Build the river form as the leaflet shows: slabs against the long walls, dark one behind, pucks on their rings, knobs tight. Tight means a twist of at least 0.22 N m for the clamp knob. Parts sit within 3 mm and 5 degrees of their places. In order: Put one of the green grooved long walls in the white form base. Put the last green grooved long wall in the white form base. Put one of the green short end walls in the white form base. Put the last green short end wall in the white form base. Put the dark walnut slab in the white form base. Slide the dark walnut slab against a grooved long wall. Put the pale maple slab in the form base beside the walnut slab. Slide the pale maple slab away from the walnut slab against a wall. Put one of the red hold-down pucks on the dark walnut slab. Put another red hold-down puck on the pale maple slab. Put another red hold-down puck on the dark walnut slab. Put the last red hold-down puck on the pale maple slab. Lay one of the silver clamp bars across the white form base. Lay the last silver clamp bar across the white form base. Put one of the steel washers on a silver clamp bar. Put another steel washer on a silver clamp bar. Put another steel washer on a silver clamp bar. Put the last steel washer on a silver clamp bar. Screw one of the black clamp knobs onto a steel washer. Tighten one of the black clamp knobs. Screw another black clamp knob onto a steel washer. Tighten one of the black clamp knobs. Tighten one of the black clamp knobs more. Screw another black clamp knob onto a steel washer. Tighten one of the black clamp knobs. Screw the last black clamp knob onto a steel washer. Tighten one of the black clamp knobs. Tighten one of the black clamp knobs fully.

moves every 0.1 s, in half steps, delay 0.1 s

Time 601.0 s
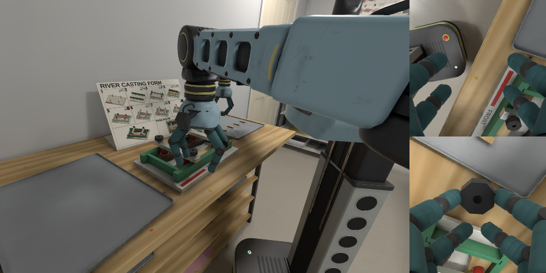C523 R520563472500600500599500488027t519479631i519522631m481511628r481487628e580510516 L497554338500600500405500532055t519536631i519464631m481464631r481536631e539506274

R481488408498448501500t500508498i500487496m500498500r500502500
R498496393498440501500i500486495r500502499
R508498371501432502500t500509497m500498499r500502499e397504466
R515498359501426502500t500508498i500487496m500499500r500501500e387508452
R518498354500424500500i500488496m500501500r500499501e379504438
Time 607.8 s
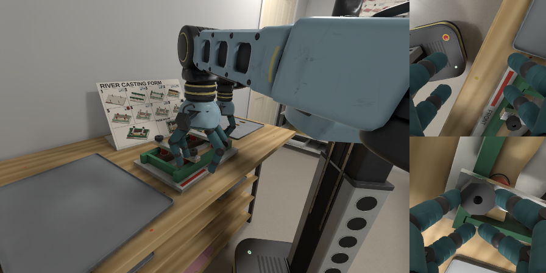C523 R519571422500600500410500544027t518479631i519522631m481509627r481489628e542527495 L497554338500600500405500532055t519536631i519464631m481464631r481536631e539506274

R516502483500642500500t500507498i499488496r500499500
R514502482500636500500t500505499i499490497m500499500
R509502487500600500500t500502500i500497500m500499500
Rt500499500i500501500m500501500r500499500
Rt500497500i500503500m500504500r500497500
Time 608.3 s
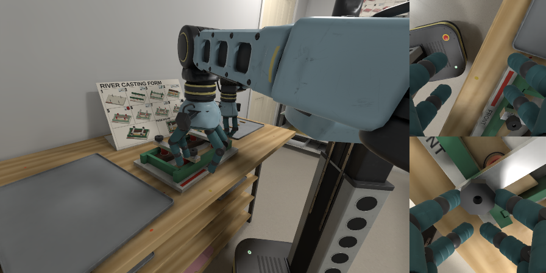C523 R522571419499600500476500597028t518478631i519522631m481509628r481488628e541530492 L497554338500600500405500532055t519536631i519464631m481464631r481536631e539506274

Rt500495500i500505500m500506501r500495501
R502498501500502500500t500492500i500508500m500514502r500488502
Rt500495500i500504500m500514503r500488503
Rt500498500i500502500m500512502r500490502
Rr500493501
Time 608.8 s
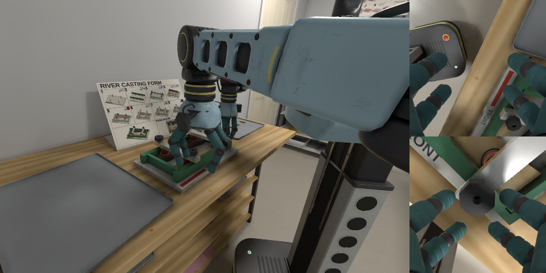C523 R522571419500600500482500598042t518471631i519529631m481523630r481476630e541530492 L497554338500600500405500532055t519536631i519464631m481464631r481536631e539506274

Rm500504501
hold
hold
R497500505500456500500m500501500e499488504
R492500508500412500500
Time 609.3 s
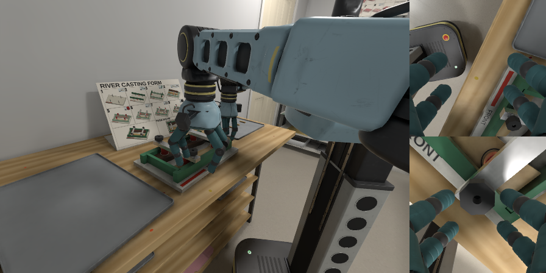C523 R522571419500600500478500598042t518471631i519529631m481528631r481471631e541530492 L497554338500600500405500532055t519536631i519464631m481464631r481536631e539506274

R486500510500376500500
R483500507500362500500
R484500502500358500500
R485500498500356500500
R490498494500356500500e491484496
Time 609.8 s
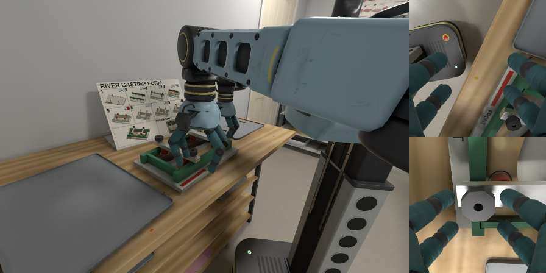C523 R518571420500600500410500543042t518471631i519529631m481529631r481471631e540527493 L497554338500600500405500532055t519536631i519464631m481464631r481536631e539506274

R494498491500356500500e488482493
R497498490498356501500
R500500492498356501500t500505500i500495500m500495500r500504500
R502500493498356501500
R501498496501358502500t500505500i500495500m500495500r500504500
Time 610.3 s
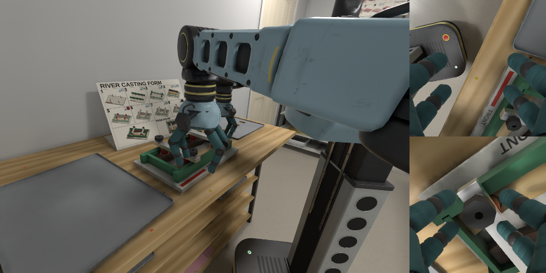C523 R517571419500600500414500449035t518475631i519526631m481526631r481474631e538525492 L497554338500600500405500532055t519536631i519464631m481464631r481536631e539506274

R502498499501358502500t500501500i500499500m500499500r500501500
R502500499500356500500t500506499i500490498m500490498r500510498e496486501
R502500501500356500500t500501500i500499500m500499500r500502500
R502500501500356500500t500506499i500492498m500492498r500507499
R502500501500356500500t500498501i500503501m500503501r500498501
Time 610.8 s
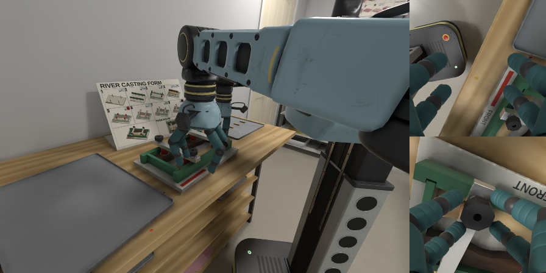C523 R517571418500600500495500400024t518479631i519520630m481520630r481480630e538522492 L497554338500600500405500532055t519536631i519464631m481464631r481536631e539506274

R502498499500356500500
R502498499500356500500
R502498499500356500500t500499500e496484501
R502500501498356501500
R502500501498356501500
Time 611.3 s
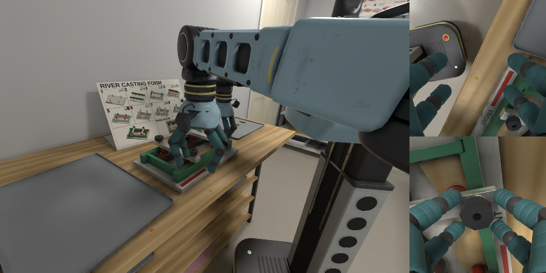C523 R517571418500600500574500433029t518477631i519522631m481522631r481478631e537521492 L497554338500600500405500532055t519536631i519464631m481464631r481536631e539506274

R502498501498356501500
R502498501501356502500
R502500501501358502500
R502500501501358502500t500505500i500495500m500495500r500505500
R502500501500356500500e498486499
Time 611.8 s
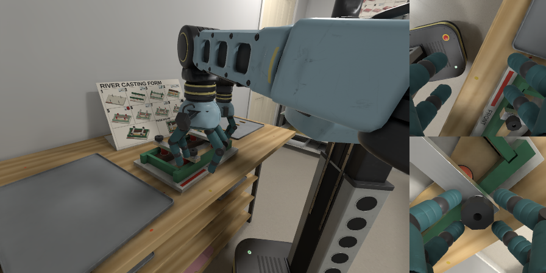C523 R517571418500600500594500534027t518478631i519522631m481522631r481479631e537519492 L497554338500600500405500532055t519536631i519464631m481464631r481536631e539506274

R502498501500364500500t500505500i500495500m500495500
R502498501498400501500t500505500i500495500m500495500r500505500
R502500499498442501500t500505500i500495500m500495500
Rt500504499i500495499m500495499r500504499
R502500501500500500500t500510496i500485494m500485494r500514494
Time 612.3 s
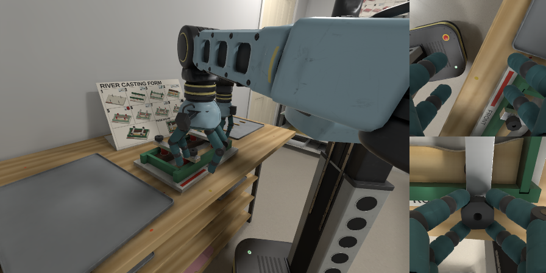C523 R517571418500600500556500583012t518486631i519515631m481514631r481486631e537517492 L497554338500600500405500532055t519536631i519464631m481464631r481536631e539506274

R502498501500544500500t500506497i500490496m500490496r500510496
R502498501500588500500t500506497i500490496
R502498501500622500500t500506498i500492497r500507498
R502498501500638500500t500508498i500489496m500489496r500510497
R502498501502644499500t500510496i500486494m500486494r500513495
